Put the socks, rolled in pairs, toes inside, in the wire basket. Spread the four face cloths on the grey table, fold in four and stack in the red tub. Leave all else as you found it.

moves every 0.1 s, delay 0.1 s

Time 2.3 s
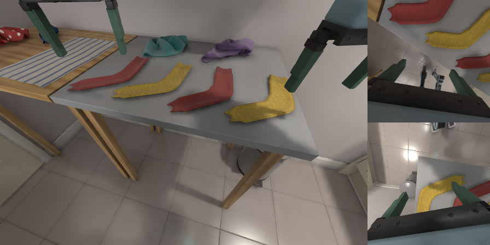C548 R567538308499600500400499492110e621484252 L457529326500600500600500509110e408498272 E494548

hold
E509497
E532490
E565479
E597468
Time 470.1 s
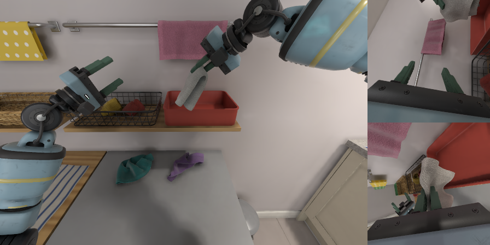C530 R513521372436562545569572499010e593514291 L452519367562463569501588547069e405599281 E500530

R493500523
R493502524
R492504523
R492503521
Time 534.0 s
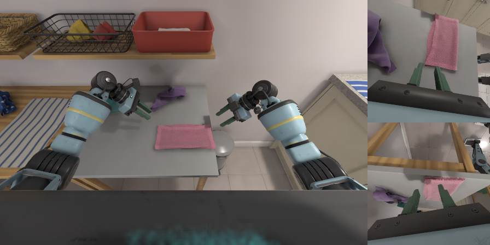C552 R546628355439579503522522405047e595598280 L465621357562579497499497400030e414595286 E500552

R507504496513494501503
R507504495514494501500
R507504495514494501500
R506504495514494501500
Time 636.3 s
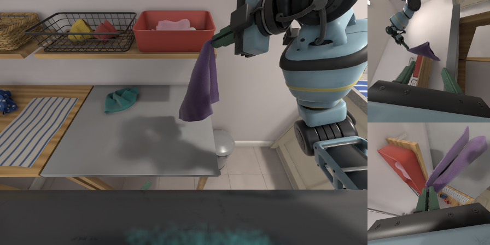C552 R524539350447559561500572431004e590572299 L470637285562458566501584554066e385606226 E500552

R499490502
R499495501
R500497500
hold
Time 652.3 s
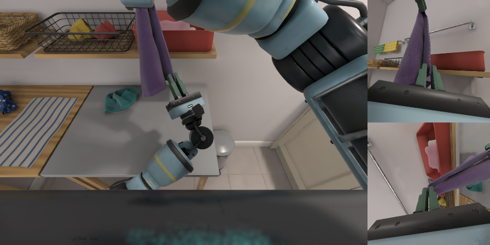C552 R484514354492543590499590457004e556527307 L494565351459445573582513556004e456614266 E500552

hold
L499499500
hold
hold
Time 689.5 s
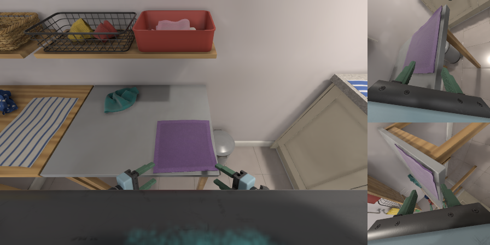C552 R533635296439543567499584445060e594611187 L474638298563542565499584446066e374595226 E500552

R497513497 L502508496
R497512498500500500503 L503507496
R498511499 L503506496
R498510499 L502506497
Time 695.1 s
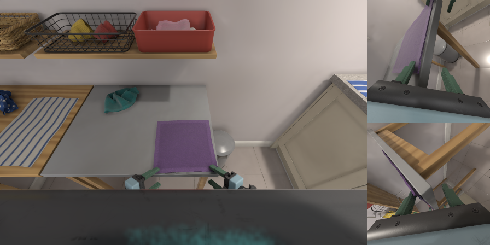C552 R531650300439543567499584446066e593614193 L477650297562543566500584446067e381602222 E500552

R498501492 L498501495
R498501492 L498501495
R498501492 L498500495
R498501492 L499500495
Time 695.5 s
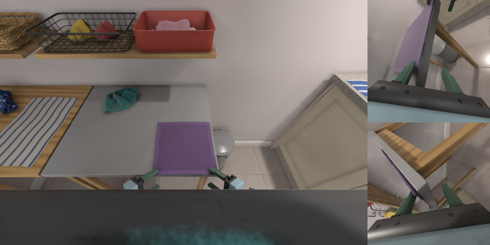C552 R530650297439543567499584446066e593613190 L476650295562543566500584446067e380601220 E500552

R498501493 L499501496
R498501495 L499501497
R499501497
hold
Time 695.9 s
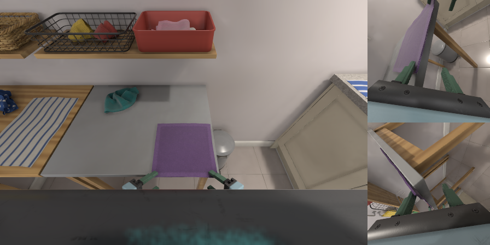C552 R529650294439543567499584446066e593612188 L476650294562543566500584446067e380601218 E500552

hold
hold
R500501499500500499500 L500501498
L500501498500501500497
R500500499499500499500 L500500498
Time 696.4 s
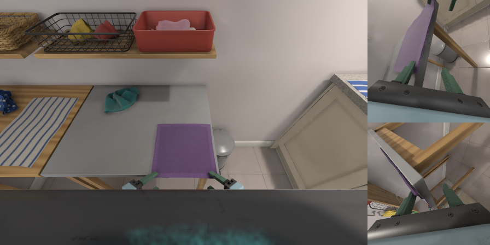C552 R529650294439543567499584446066e592611187 L476650293562543566500584446065e380601218 E500552

R500499500499500499496 L499500499
R500497501 L499497500499500501500
R500495502500500500494 L500495502499500501494
R500494503 L500494504
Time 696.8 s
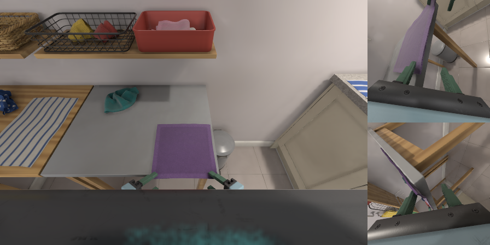C552 R529649294440544567500584445058e591612187 L476649293562543565499584446058e379600218 E500552

R501494504500500500496 L500494504500500500495
R502494505 L500494506
R502494506500500500496e503502506 L500494507500500500496
R501494506 L500494508
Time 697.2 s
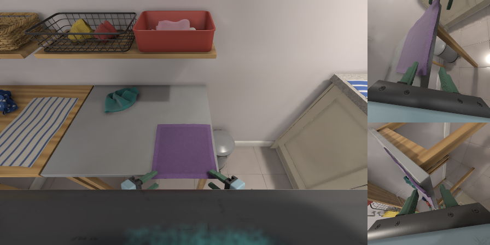C552 R530646296440544567500584445049e591612187 L476646295562543565499584446049e378599222 E500552

R501495505500500500496 L500495507500500499496
R501495504 L500495505
R501495503500500500494 L500495503500500500494
R501496501 L500495501
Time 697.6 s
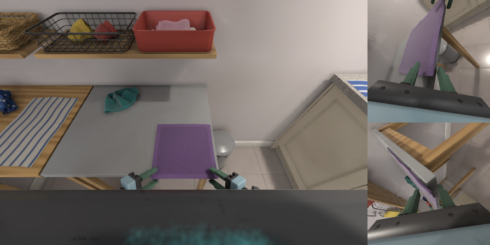C552 R530644298440544567500584445040e591613189 L475644298563543565499584446039e377598224 E500552

R500497500500500500494 L500496500500500500495
R500497498 L500497499
R500497498500500500496 L500497498500500500495
R500497498 L500497498
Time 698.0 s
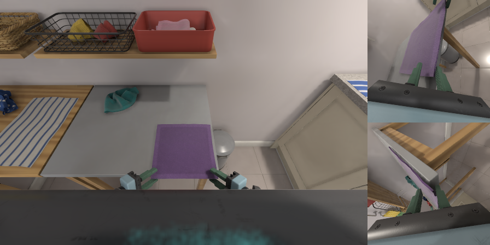C552 R530642297440544567500584445029e591613188 L475642298563543565499584446029e377597225 E500552

R500497498500500500496 L500497498500500500496
R500497499 L500497499
R500497499500500500496 L500498499500500500496
L500498499
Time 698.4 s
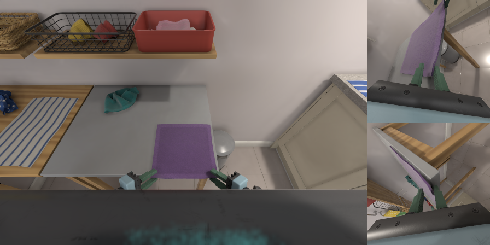C552 R530641297440544567500584445021e590613188 L476641297563543565499584446021e376597225 E500552

R500498499
L500499500
hold
hold
hold
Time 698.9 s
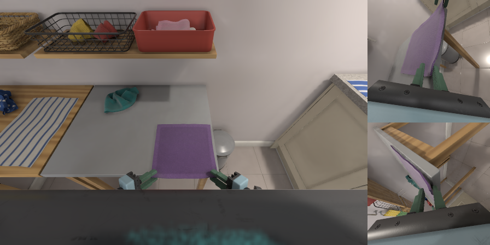C552 R530640297440544567500584445021e590612187 L475640297563543565499584445021e376596225 E500552

R500499501500500501497 L500499501
R500498502 L500498502500500500497
R500497502 L500497502
R500497503 L500497502
R500499503 L501499502
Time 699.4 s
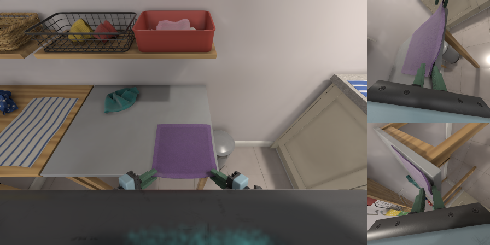C552 R530639297439543567499584445018e590613188 L475639297562543565499584446018e375596226 E500552

R500501502500500500496 L501500503500500500496
R500501502
R500500502 L500500502
hold
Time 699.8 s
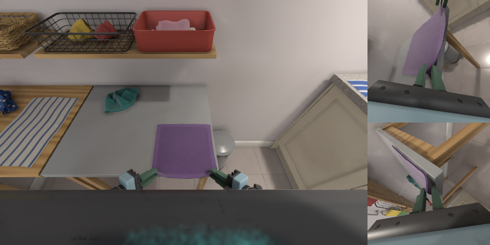C552 R530639298439543567499584446014e590613189 L476639298562543565499584446014e376596227 E500552

hold
R500500500500500500493 L500500499500500500493
R500500500500500500493 L500500499500500500493
R500500500500500500495 L500500500500500500495
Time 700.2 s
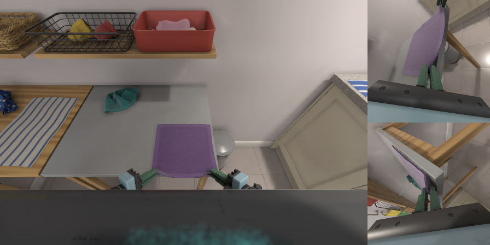C552 R530639299439543567499584445005e590613189 L476639299562543565499584446005e376596227 E500552

hold
hold
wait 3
R500499501499500500500 L500500501499500500500
R500498502498500500500 L500498502498500500500
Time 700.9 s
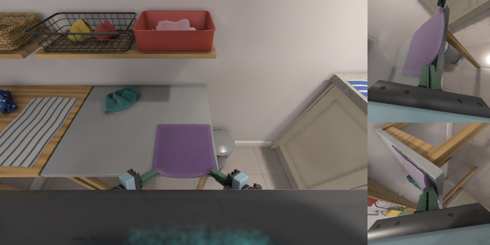C552 R530639299439543567499584445003e590613189 L476639299562543565499584446003e376596227 E500552

R500497504497500500500 L500496504496500500500
R500496506495500500500 L500495506495500500500
R500495508493500500500 L500493508494500500500
R501493509492500500500 L499492509492500500500
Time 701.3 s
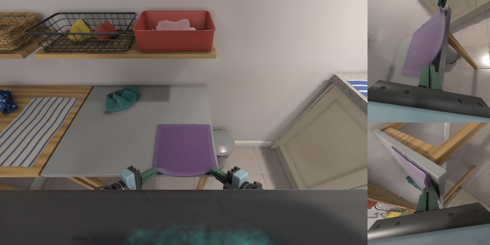C552 R530638300439546565499581442003e588615191 L476637300562546563499581441003e374595232 E500552

R501492509492500500500 L500491509491500500500
R500492510491500500500e499508523 L500491510491500501500
R500492511491500500500 L500491510491500501500
R501492511491500500500 L500491510491500500500
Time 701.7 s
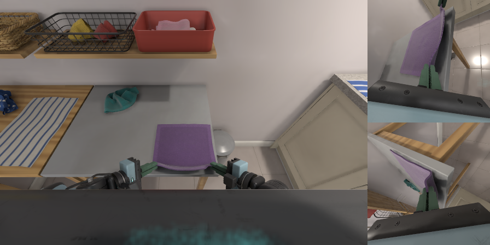C552 R530634305439554558499573432003e586619199 L476634305562554557499573432003e373590242 E500552

R500492511490500500500 L500491510490501500500
R500493510491500500500 L500491510491501500500
R500493510492500500500 L500492510492500500500
R500493509492500500500 L500493509492500500500
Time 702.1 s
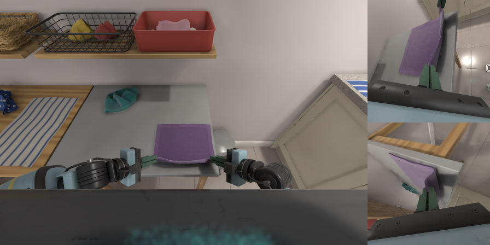C552 R531631309439561551499563422003e585622211 L476630309562561549499563422003e372585251 E500552

R500492509492500500500 L500492509491500500500
R500492509492500501500 L500492509491500500500
R500492509491500501500 L500492509492500500500
R499492509491500500500 L500491510492500500500
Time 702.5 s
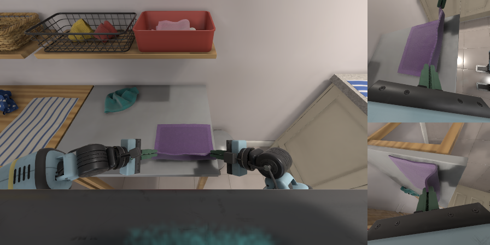C552 R531627313439566543498553415003e584624222 L476626313562567541499553415003e373581258 E500552

R499492510491499500500 L500492510491500500500
R500492510491499500500 L500492510491500500500
R501492510491500500500 L500493510491500500500
R500493510491500500500 L500493510491500500500
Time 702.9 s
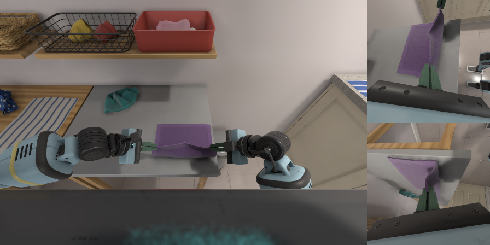C552 R531624318438572533499541409003e583623235 L476623318562572532499541409003e374578264 E500552

R500495511491500500500 L499494511491500500500
R499496511492500500500 L499495511492500500500
R499496511492500500500e501494524 L500497511492500500500
R500498511491500500500e505492523 L500498511491500500500
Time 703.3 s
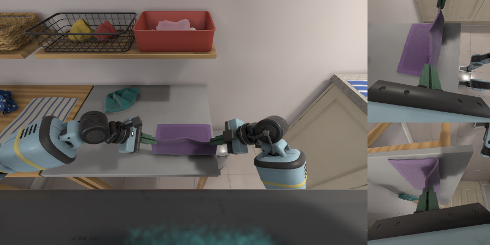C552 R531621322439575523499529404003e582621246 L475620323562575522499529404003e376576270 E500552

R501500511491500500500e506491522 L500499512491500500500
R500500512492500500500e506491521 L500500512492500500500
R500501512492500500500e508490521 L500501512492500500500e509497513
R500501512492500500500e511487521 L500501512492500500500
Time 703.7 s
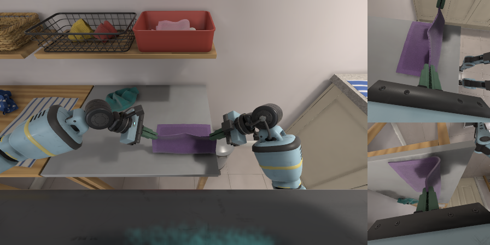C552 R531621327439578513499516401003e584618256 L475619328562578512499516401003e380576275 E500552

R500502513492500500500e511486520 L500502513492500500500
R500503513492500500500e509486520 L500503513492500500500
R500503513492500500500e503488519 L500503514492500500500
R500504513492500500500e497490518 L500504513492500501500
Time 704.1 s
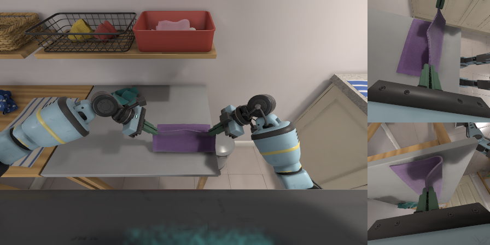C552 R531622333438579503499504400003e589612266 L476620333562579502499504400003e384575280 E500552

R500504513492500500500e499489518 L500504513492500501500
R500503514492500500500e502486518 L500504514492500500500
R501504514492500500500e499487518 L500505514492500500500
R500506514492500500500 L500505514492500500500
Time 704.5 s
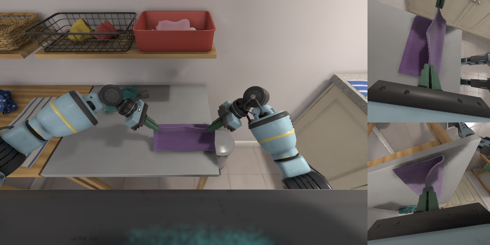C552 R531623339438578493499491400003e589606274 L476622339561579492499491400003e391576286 E500552

R499509514492500500500 L499509514492499500500
R500510515492500500500 L499511515491499500500
R500513514492500500500 L500513515491500500500
R500514514492500500500 L501513515492500500500
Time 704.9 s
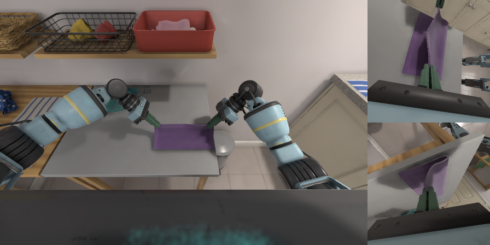C552 R531626345438577484499478402003e585601281 L475625346562577483499478402003e399577291 E500552

R501514513494500499500 L500513513495500501500
R500513511496500499500 L500513511497500501500
R500512509 L500513509498500500500
R500511508 L500512508
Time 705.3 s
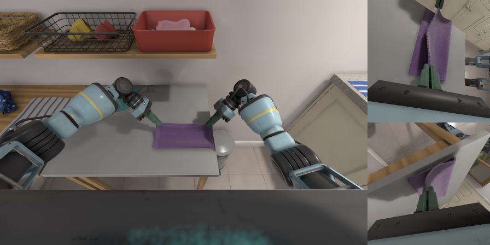C552 R531633351438575476499469405003e580595288 L476631352561575475499470405003e410578296 E500552

R500510506 L500510506
R500507504 L500507504
R500504502 L500504502
R500501501
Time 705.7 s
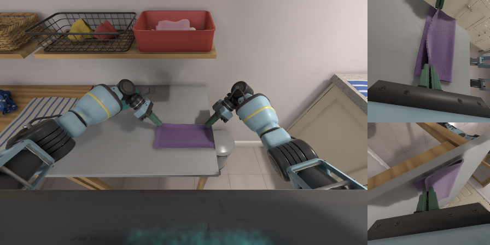C552 R531637354438575476499469405003e578593291 L476635354561575475499469405003e415578298 E500552

hold
hold
R500501500 L499501502
R500501501 L499502504
R500502502 L500503505
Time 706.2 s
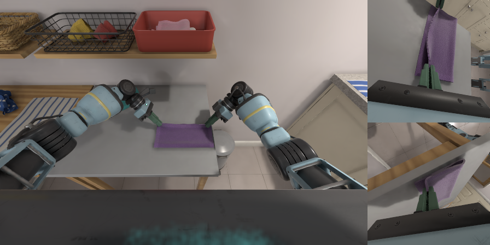C552 R531637354438575476499469405003e578593291 L475636355561575475499469405003e416578298 E500552

R500502503 L501504506
R500502502 L500504506
R500501502 L500502504
hold
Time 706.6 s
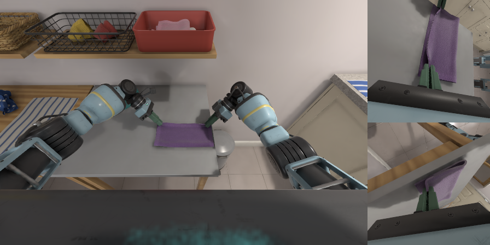C552 R531638355438575476499469405003e577592292 L475638357561575475499469405003e420578299 E500552

L500500501
hold
hold
R501500500500500500510 L500500500500501500510
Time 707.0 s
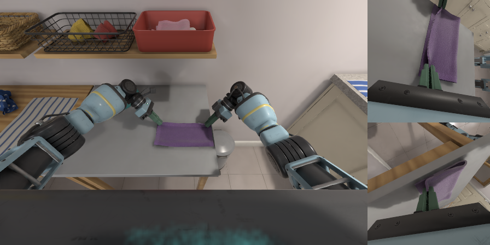C552 R531638355438575476499469405003e576591292 L475638358561575475499469405003e421578300 E500552

R501500501501500500513 L500500501500501500513
R500501503 L500500503501500500500
R500501504502500500507 L500500504502500500507
R500500504503500500500 L500500504503500500500
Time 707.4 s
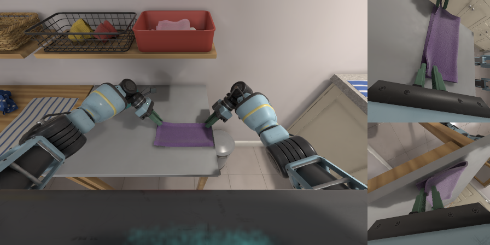C552 R532638356438575477499470405016e576591292 L475638358561575475498470405016e422577300 E500552

R500500504503500500500 L500500504503500500500
R500500505503500500500 L500500504503500500500
R500500505504500500500 L500500505503500500500
R500500506504500500500 L499500506504500500500
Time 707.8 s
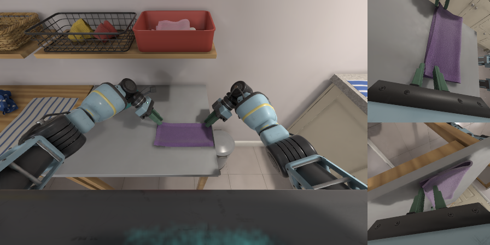C552 R532638358438576480499474403023e577591292 L476638360561576479498474403023e421577300 E500552

R501500506505500500500 L500499507505499500500
R501498506505500500500 L499499507506499500500
R501499505505500500500 L499499505505500500500
R501498505505500500500 L499498504505500500500
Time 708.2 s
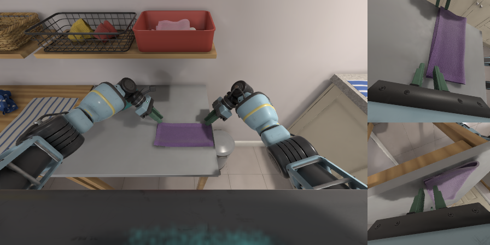C552 R532638360438577486499481402023e577591292 L475637363561578485499481402023e420577300 E500552

R502497504504500500500 L499497503504500500500
R502493503504500500500 L497495503504500500500
R503491502503500500500 L497491502503500500500
R505490501503500501500 L495489501503500500500
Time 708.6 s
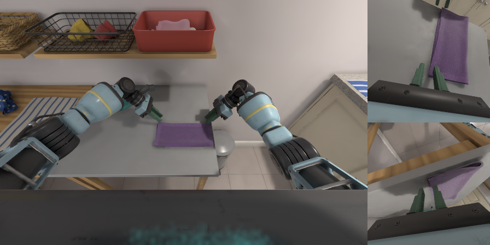C552 R533636362438578491499488401023e579592291 L475636365561578490499488401023e417577299 E500552

R505489501504500501504 L495488501503500500500e487493498
R505490500504499500500 L495489501504500500500
R506491500505498500506 L494490500504500500500
R507493499506497500500 L493493498504500501500
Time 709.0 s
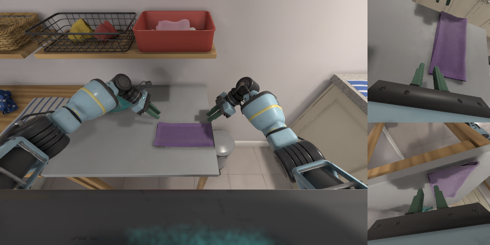C552 R535632363438578495500494400027e582593289 L473631365561579494499493400023e411575298 E500552

R507492499508495500503 L493492497505500501497
R508492497510494500500 L492491495505500500500
R508492496511494500503 L491491493505500500500
R508493495511493500500e510509489 L491492492506500501500
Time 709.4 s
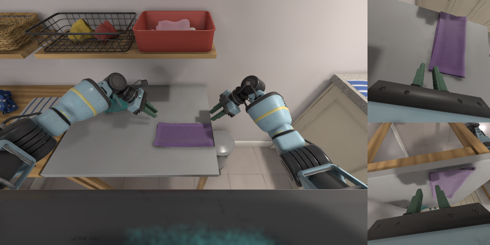C552 R538628362439579501507506400032e587595286 L469627364560580500499500400020e404575295 E500552

R508493495512493500503e510508488 L491492492506500501500
R509494494512493500500e512507487 L490493491506500501500
R509493495513492500503 L490492491506500501497
R507496494513492500500 L490494490506500501500
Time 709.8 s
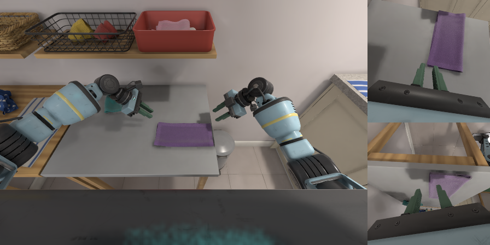C552 R542625360438578509517524404038e592598281 L465624360559580507499510400020e395574290 E500552

R506496494513492500503 L491494491506500501500
R505496494513492500500 L491495491506500501500
R504497494513493500500 L490496491506500501497
R503499495513494500500 L490496492506500501500
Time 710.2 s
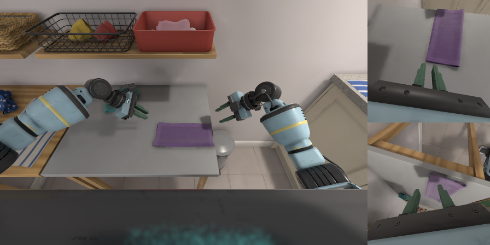C552 R544623357437576517529542414044e597601275 L461621356558580515499519402017e387573284 E500552

R502501495513494500505 L491497492507500501500
R502503495513493500500 L490497492507500501500
R502504494514493501500 L489498491507499501497
R501506494516494501500 L489498491507499501500
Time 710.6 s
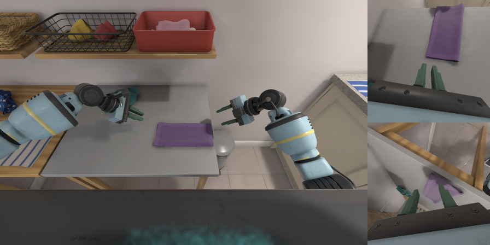C552 R546624355435572525537559428049e601604269 L456620353556579523498529404014e380572277 E500552

R501508493517494501505 L489497490508500501500
R501509493517493501500 L488497490508500501500
R500510493516492501500 L488497490508499502500
R500511493516493501500e499510480 L488498490508499502500
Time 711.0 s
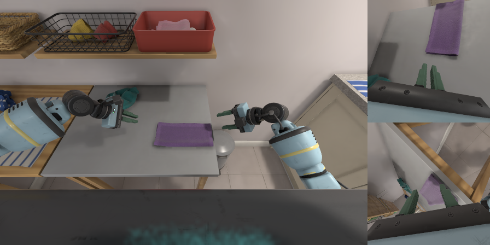C552 R546627352431563536542575449054e604608259 L451618348555577533499541409011e373570270 E500552

R501511493516494501504e498510479 L489498490508499501497
R500511493515494500500e499508481 L489498491507499501500
R500511493515494500503 L489498491507500501500
R500510494513494501500 L490499492506500501500
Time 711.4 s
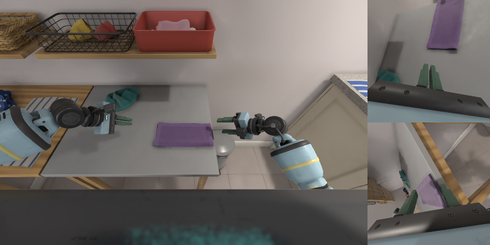C552 R546632349427553543546585473058e604612250 L446617344552573543499551414006e368567262 E500552

R500509495512495501500 L492499493506499501494
R500508495510496500500 L494499494505499501500
R500507496508497500505 L495499495504500501500
R500505497505497500500 L496499497503500500500
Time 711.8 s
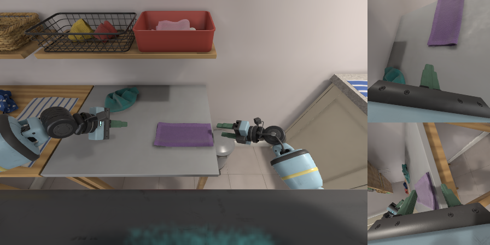C552 R546636346423544546547588493061e603614245 L442617341551570550499559419000e365565256 E500552

R500503498503498500500 L497500498
hold
R500501500
L500500500
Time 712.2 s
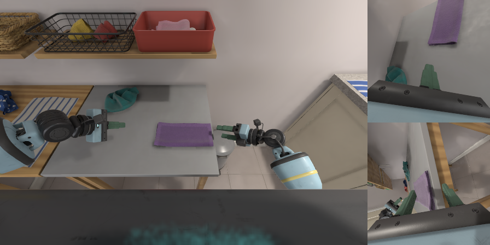C552 R546637345422542546547588499066e602615244 L441617340551568552499561421000e364564254 E500552

hold
hold
R499502501
R497504501
R496507502
